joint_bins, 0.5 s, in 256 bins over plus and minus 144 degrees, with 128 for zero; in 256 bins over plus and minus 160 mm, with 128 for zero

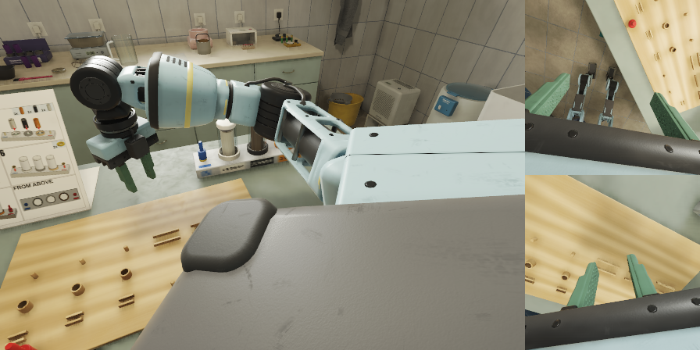R joints 99 58 -64 93 83 -104 43, 520 -386 137, -1 -1 -100, -18 -98 1, 40. L joints 126 3 -67 84 -80 114 -94, 431 -34 318, 0 0 -100, 0 -100 0, 110. Torso joints 430. Base. Head -70 40. Camera 130 -80 500, 26 -72 -64, -94 -34 0

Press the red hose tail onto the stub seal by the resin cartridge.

131 117 123 132 129 129 152 92 128 128 128 128 128 128 128 255 129 128 128 128 128 128
